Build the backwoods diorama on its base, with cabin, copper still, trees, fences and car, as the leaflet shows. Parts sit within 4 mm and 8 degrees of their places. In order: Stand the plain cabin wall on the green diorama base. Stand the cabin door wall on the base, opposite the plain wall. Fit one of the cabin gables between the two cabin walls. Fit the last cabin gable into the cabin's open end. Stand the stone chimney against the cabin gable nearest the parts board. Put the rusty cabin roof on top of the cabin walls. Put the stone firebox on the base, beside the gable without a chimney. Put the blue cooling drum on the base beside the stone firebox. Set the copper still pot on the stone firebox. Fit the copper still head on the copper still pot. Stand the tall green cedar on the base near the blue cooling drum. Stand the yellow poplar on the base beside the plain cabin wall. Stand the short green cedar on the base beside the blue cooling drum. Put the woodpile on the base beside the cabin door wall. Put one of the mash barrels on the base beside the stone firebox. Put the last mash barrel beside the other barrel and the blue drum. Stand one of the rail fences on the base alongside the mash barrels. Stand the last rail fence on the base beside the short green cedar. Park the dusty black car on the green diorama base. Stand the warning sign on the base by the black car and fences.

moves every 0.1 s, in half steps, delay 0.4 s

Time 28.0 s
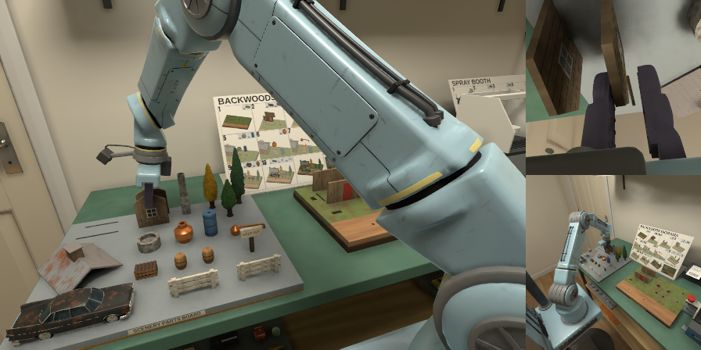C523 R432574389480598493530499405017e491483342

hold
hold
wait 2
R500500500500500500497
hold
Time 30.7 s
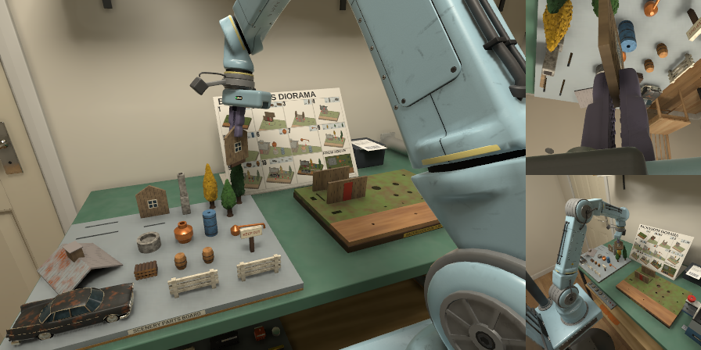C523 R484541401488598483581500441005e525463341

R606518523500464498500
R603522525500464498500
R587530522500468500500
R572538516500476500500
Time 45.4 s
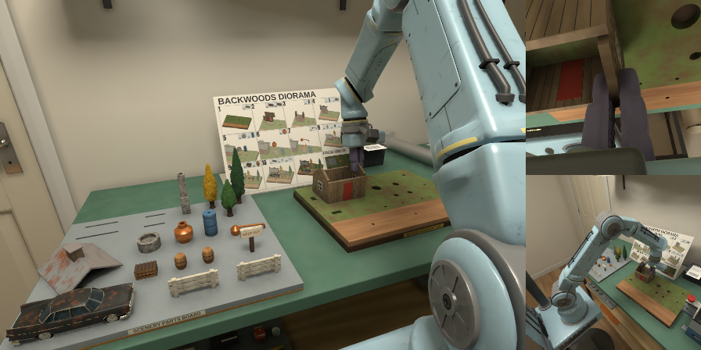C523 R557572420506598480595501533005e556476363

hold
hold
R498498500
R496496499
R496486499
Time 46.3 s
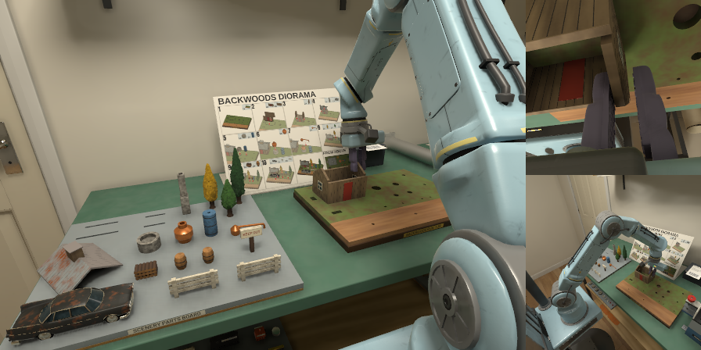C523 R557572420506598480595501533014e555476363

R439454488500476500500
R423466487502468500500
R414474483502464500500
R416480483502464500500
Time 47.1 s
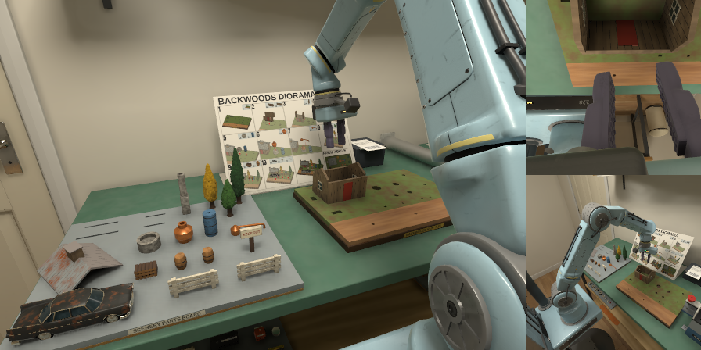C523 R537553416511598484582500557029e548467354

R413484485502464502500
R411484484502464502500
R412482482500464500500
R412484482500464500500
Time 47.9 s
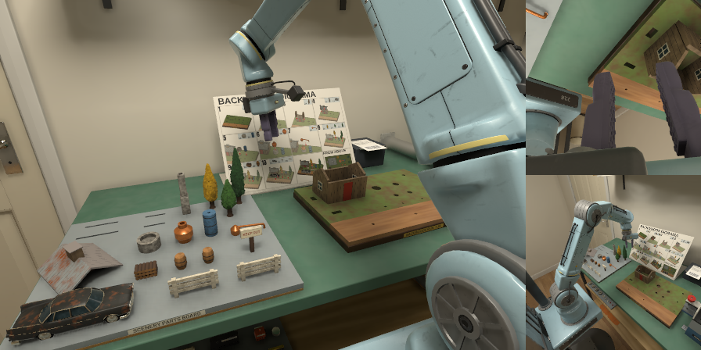C523 R498546409516598493539501592029e533465349

R414518483500464502500
R413528485500464502500
R413538485500464502500
R418546484500466502500e457538520
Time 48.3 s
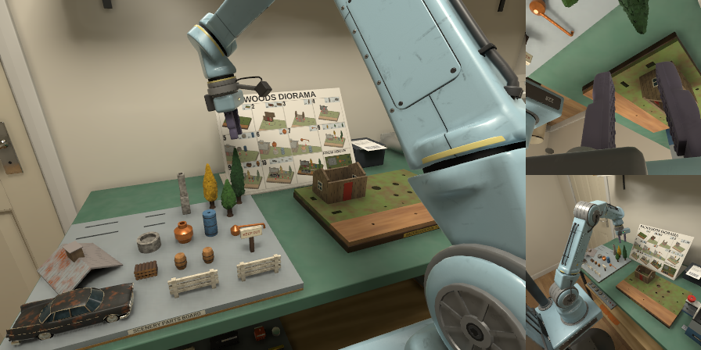C523 R479543405516599498511501599029e525468349

R424550485500470502500
R443546491502478502500
R467540493502488502500
R488526498500496502500
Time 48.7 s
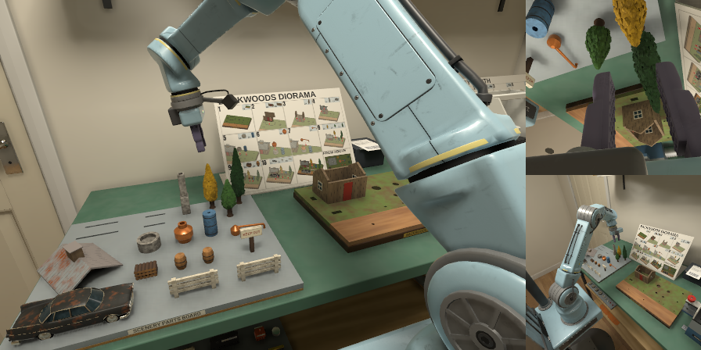C523 R460550402515599502483501599029e515474352

hold
R498500500
hold
R500500500
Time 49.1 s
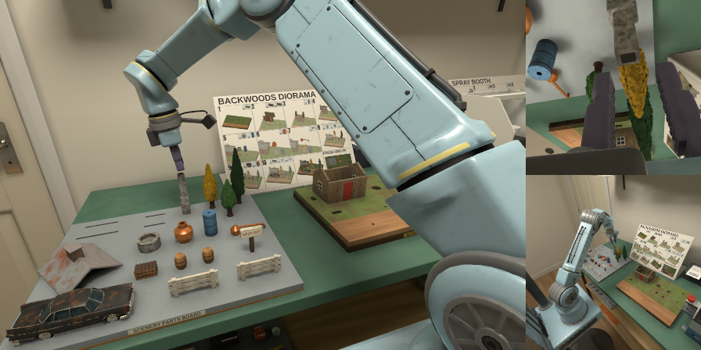C523 R449560399513599504470501595029e507481355

R500504500
R500512498
R500524500
R500534502
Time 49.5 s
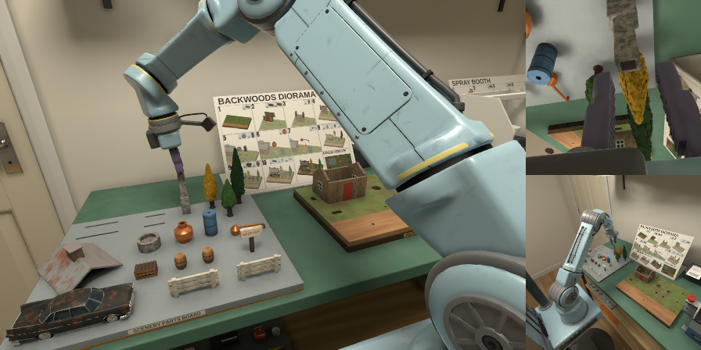C523 R449560399513599503470501595029e507482356

R499534504
R500520502
R500506502
hold
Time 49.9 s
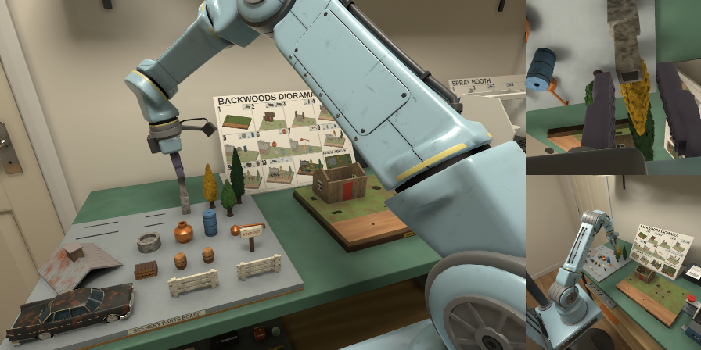C523 R449564399513599503470501595029e506483356

hold
R500500500502500500486
hold
hold
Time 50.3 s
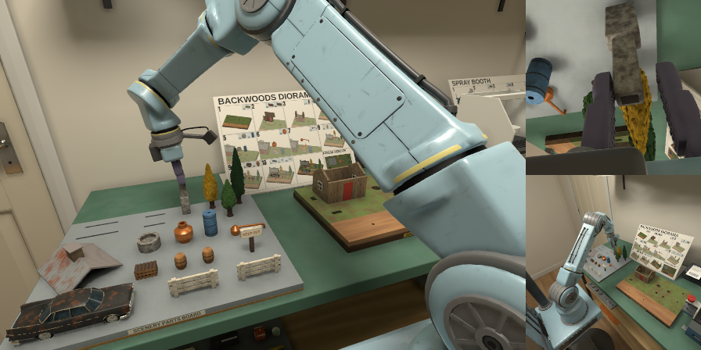C523 R449568400513599503470501595029e506485358

hold
hold
hold
hold
R500500500500500500495
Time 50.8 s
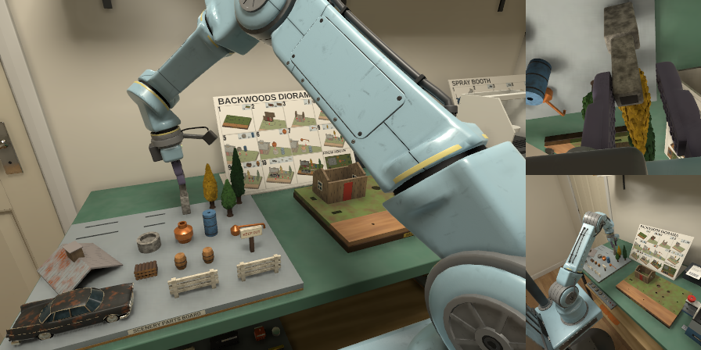C523 R449568400513599504470500595029e506485358

hold
hold
hold
hold
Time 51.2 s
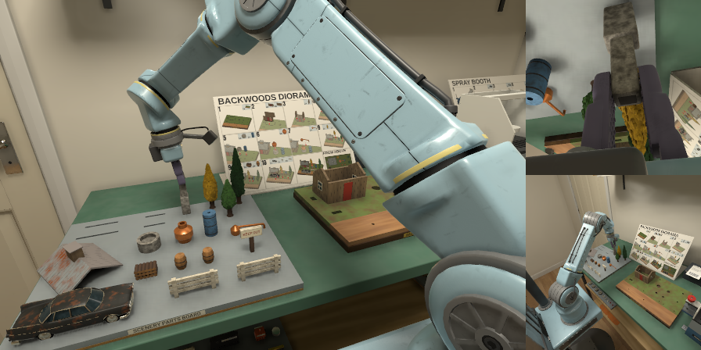C523 R449568400513599504470500595017e506485358

R500486500
R502466498
R508442500
R516424501
R524408503
R528404504
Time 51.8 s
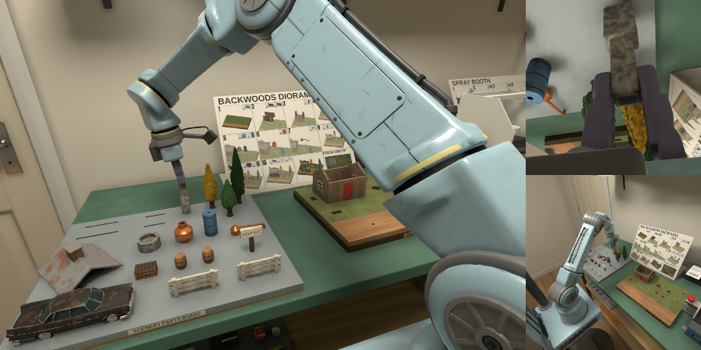C523 R449567400513599504470500595017e506484357

R532402504
R536406505498500498500
R542420504
R554438507
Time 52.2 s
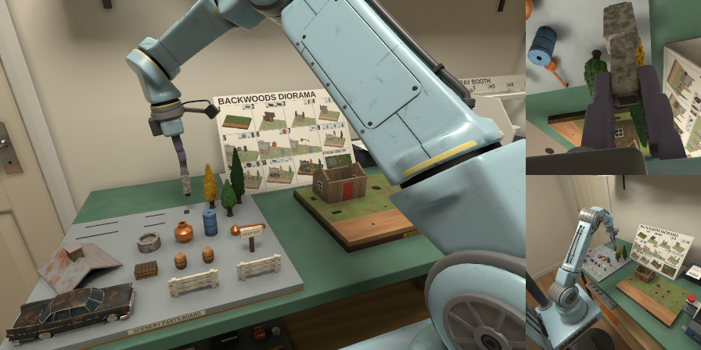C523 R452551400513599504470500595017e510477353

R574456509
R592468510500498500500
R600482510
R602494510
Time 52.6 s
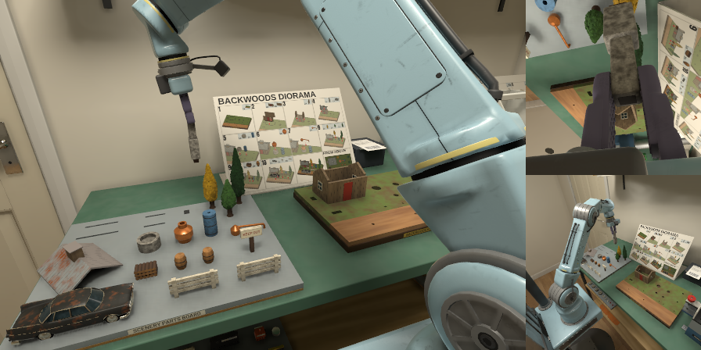C523 R460531401513599504470500595017e516470348

R602508512
R602520512e556482485
R604528513500498500500
R600528512
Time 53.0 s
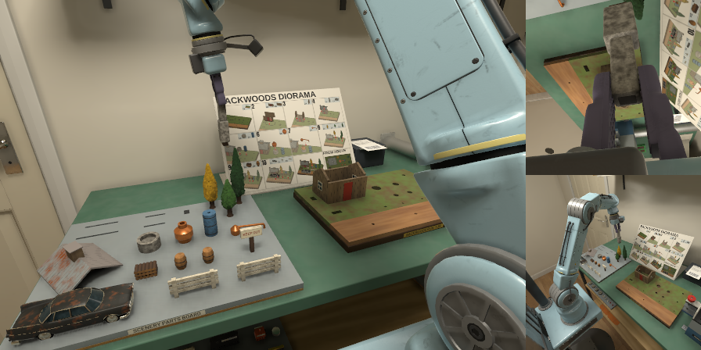C523 R479523403513599504469500595017e528462342

R600528512
R596532511
R588540509
R574548509500498500500
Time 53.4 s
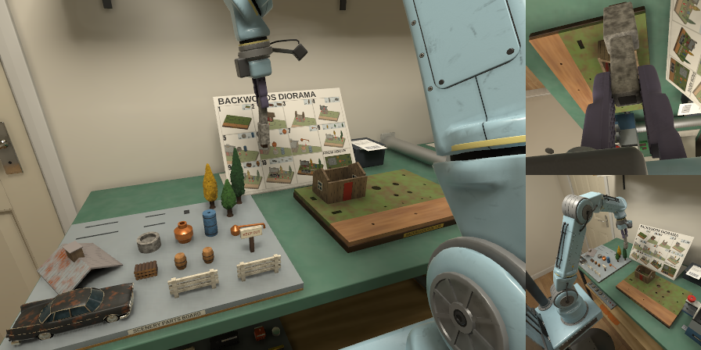C523 R501527406513599504468500595017e540458338

R546564505
R524582503
R506586501
R500580500
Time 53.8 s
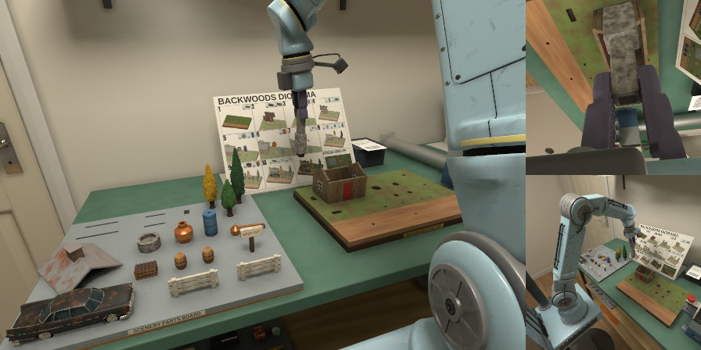C523 R522535408513599504468500595017e548456336

R500564500
R500540500
R500520500
hold
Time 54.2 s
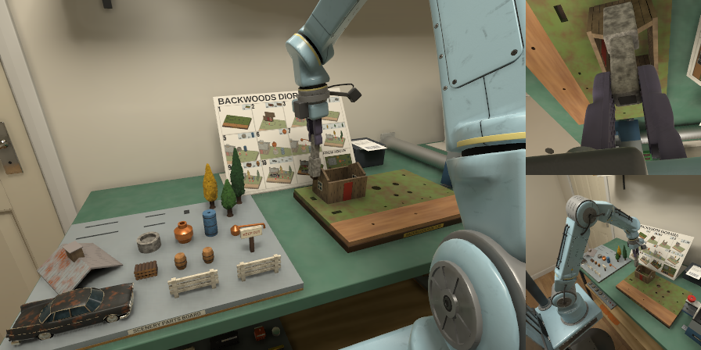C523 R529551409513599504467500594017e550459342

hold
hold
hold
R500506498
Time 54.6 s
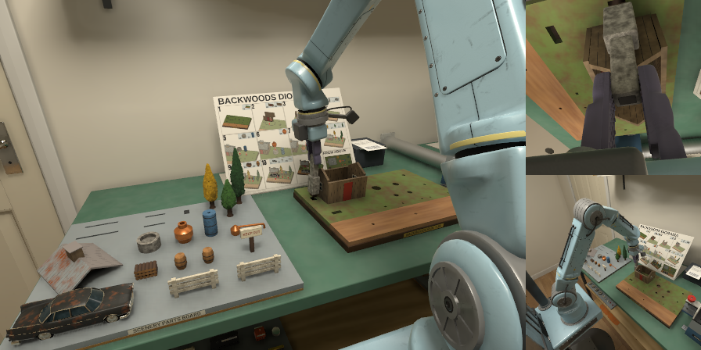C523 R529561409513599504467500594017e549462347

R500510498
R500510498
R500506500
R500504500
R500504500
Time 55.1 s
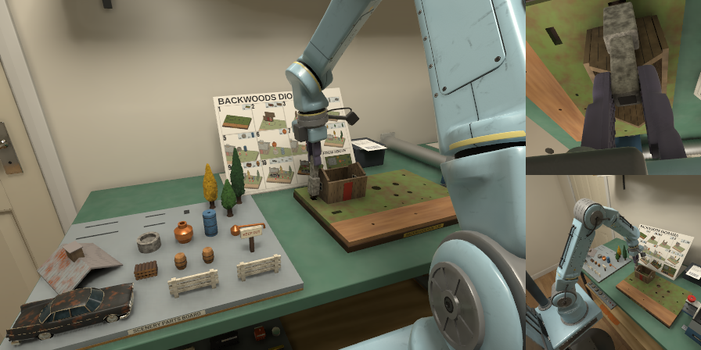C523 R529562409513599504467500594017e549462347

R500506500
R500510500
R500510500
R500508500
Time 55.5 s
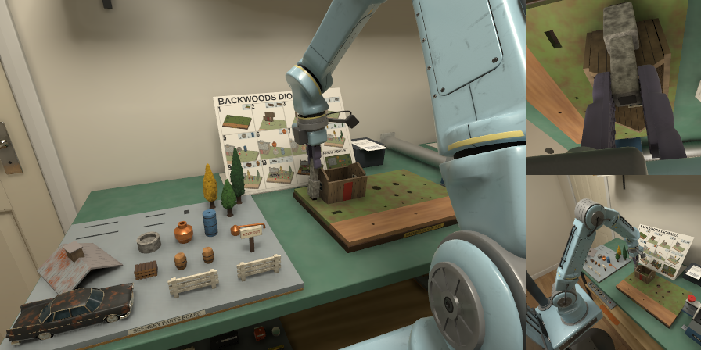C523 R529564409513599504467500594017e549463348

hold
hold
R500504498498500500510
R500504498498500500508
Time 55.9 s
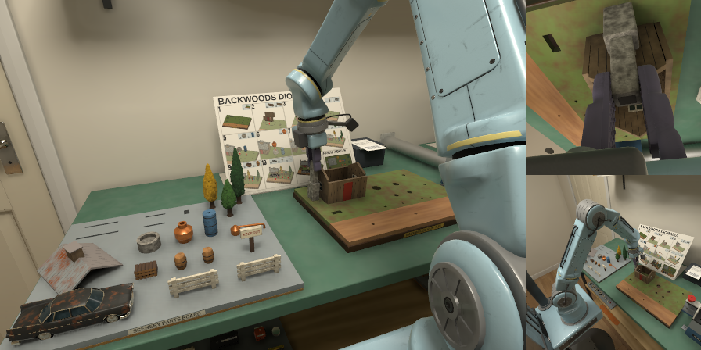C523 R529565409513599504467500594017e549463349

hold
hold
R500498500
R500496498
R501484496
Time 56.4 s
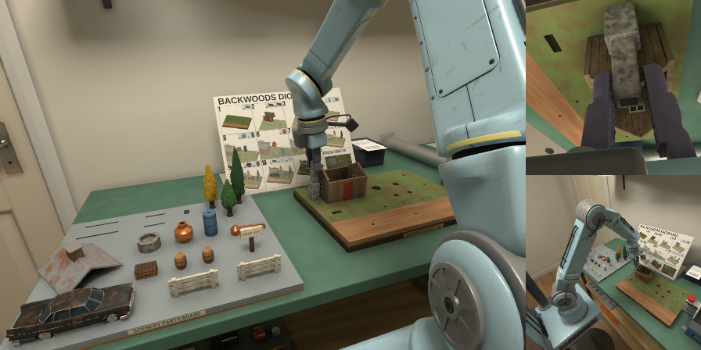C523 R529566409513599504467501594025e549464349

R501470496
R495456497500502500508
R482448490500504502500
R457454479500508502500
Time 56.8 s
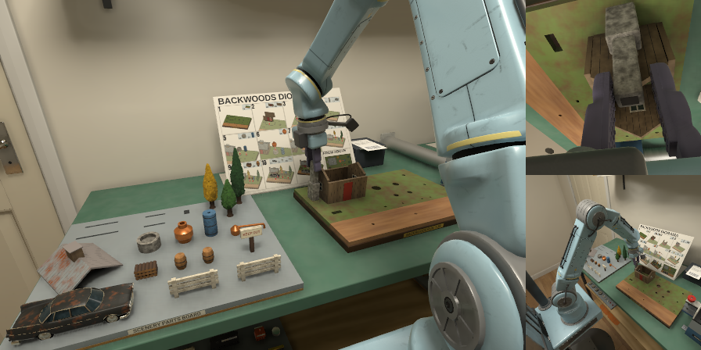C523 R529565408513599503467501594025e549464349

R431474466500516502500
R413492458500520502500
R407502455500522502500
R403508452499522504500
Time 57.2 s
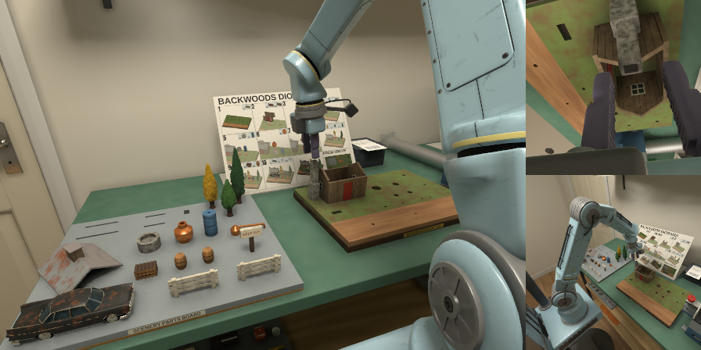C523 R526555407512599503469501595033e549460344

R402510452499522504500
R400510451499522504500
R400508451499522504500
R402510452499522504500
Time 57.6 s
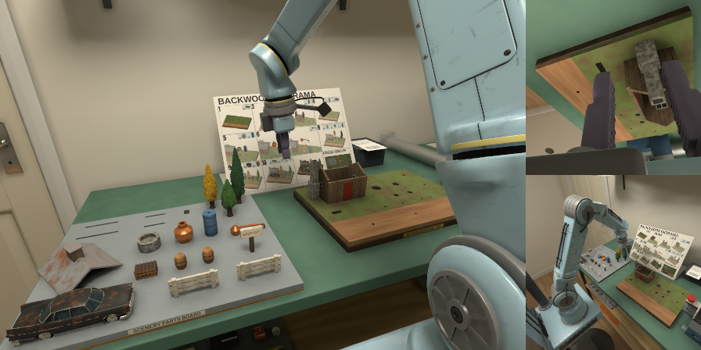C523 R507554397511599501484500599033e542459340

R403510452499524504500
R403512454501522504500
R402514452501522504500
R402516450500522502500
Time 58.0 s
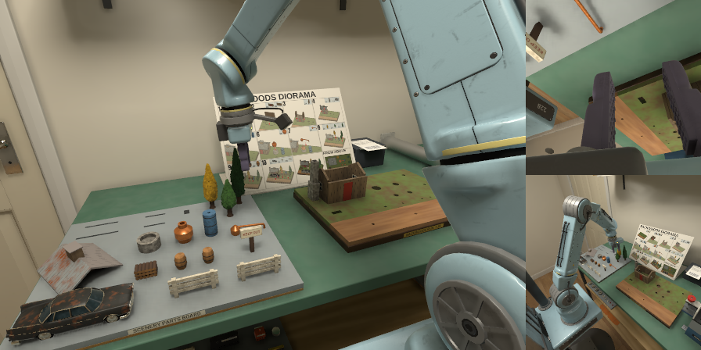C523 R485556386508600499501501600033e532460339

R402516452500522502500
R403516454501522504500
R402516452501524504500
R403516454501522504500
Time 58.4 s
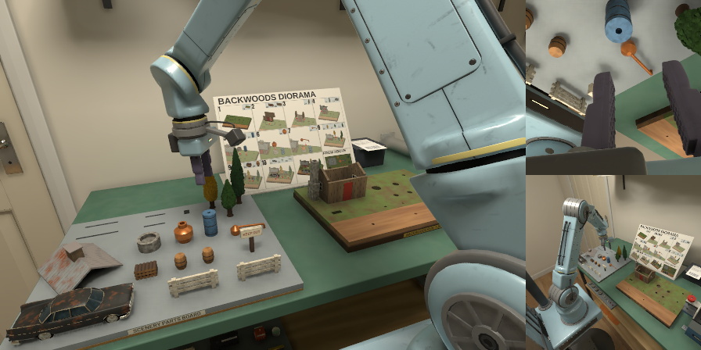C523 R464559376506600498519501598033e520463339

R402516452501522504500
R403516452502522502500
R403518454502522502500
R407524455501522504500
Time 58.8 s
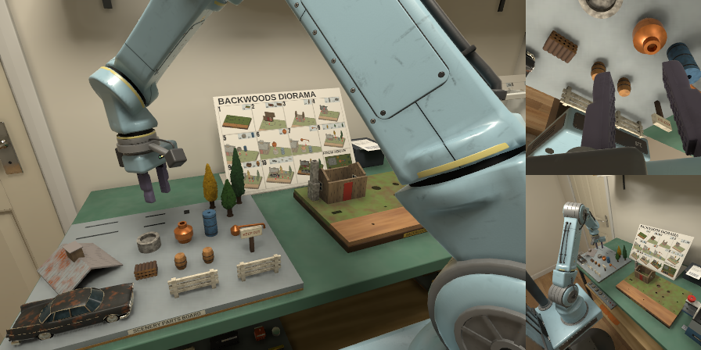C523 R442562365504600498536501593033e506469338

R414530458501520504500
R437532469502514502500
R464532485
R485524493
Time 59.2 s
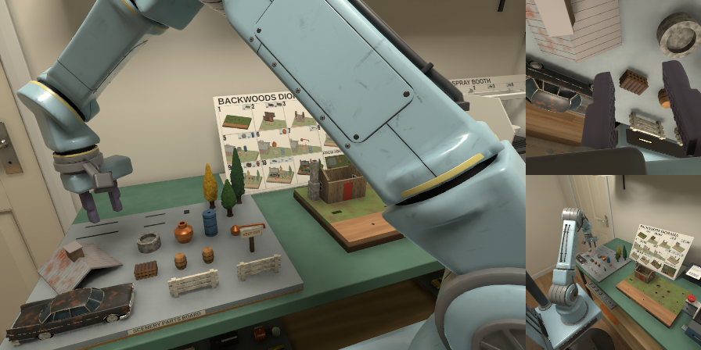C523 R421566355501600499551500586033e491477334

hold
hold
hold
hold
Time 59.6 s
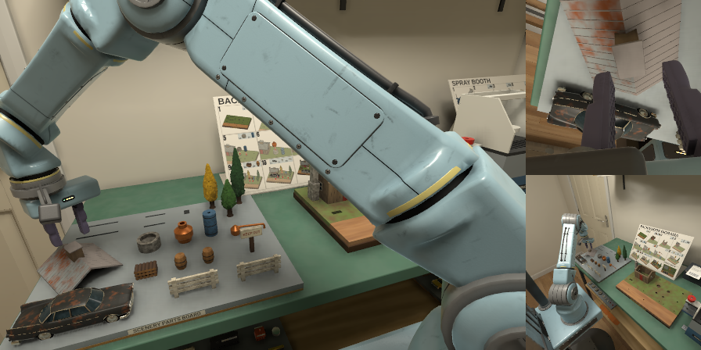C523 R409573349500600499558500581033e480485330

R502508502
R502516502
R504526503e498512512
R504528503
R502520502
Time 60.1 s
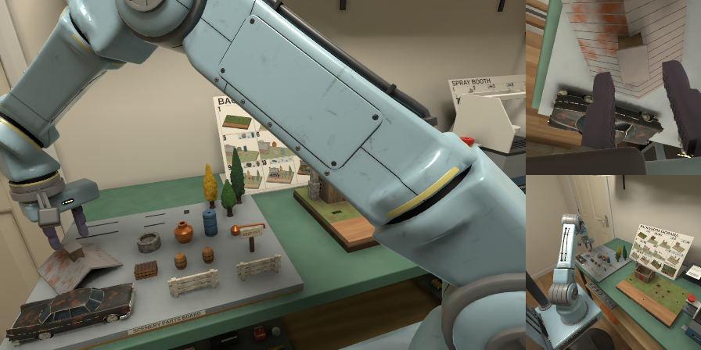C523 R409573349500600499558500581033e480486330

R500510500
hold
hold
R502500500500500500486
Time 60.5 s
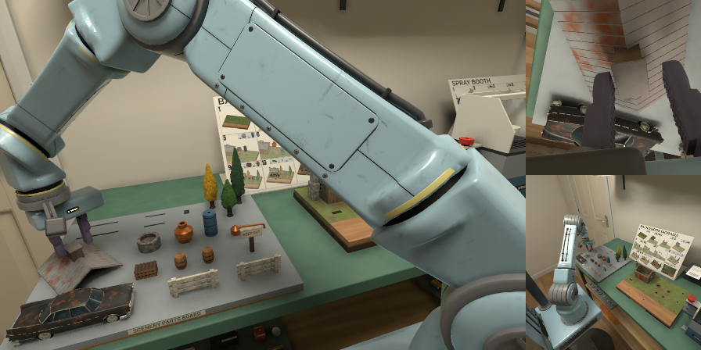C523 R409578350500600499558500581033e479488332

hold
hold
hold
R500500500500500500495
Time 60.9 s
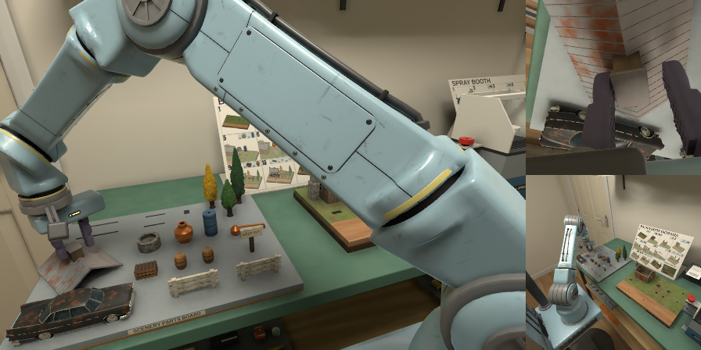C523 R409580350500600499558500581033e479489333

hold
hold
hold
R500484502
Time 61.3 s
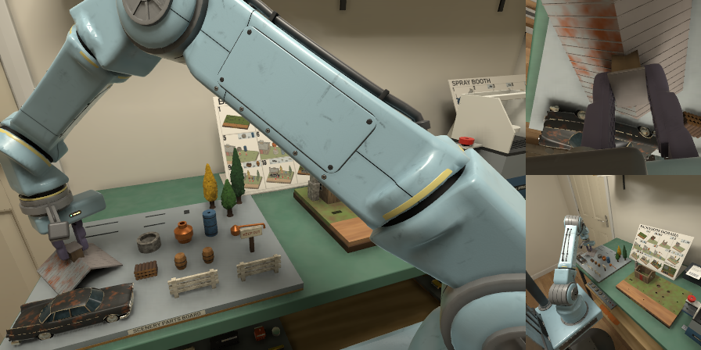C523 R410580350500600499558500581021e479489333

R505466503
R526448511500496500500
R547438522500492498500
R569442532498488498500
R584452539498484498500
